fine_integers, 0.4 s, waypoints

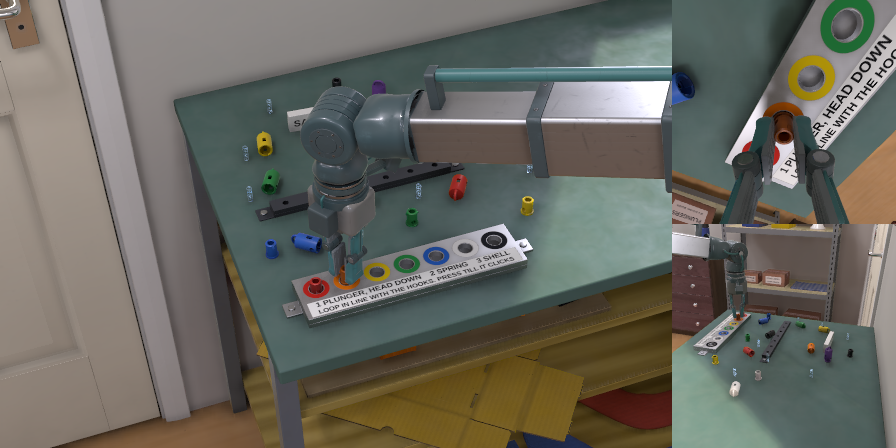R 660 -302 42, 0 1 -100, -70 72 1, 14. Base. Camera 742 738 1059, -5 -74 -67, -99 11 -5
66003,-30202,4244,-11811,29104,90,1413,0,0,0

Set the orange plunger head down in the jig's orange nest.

66004,-30202,3485,-11813,29103,92,941,-21,-5,1
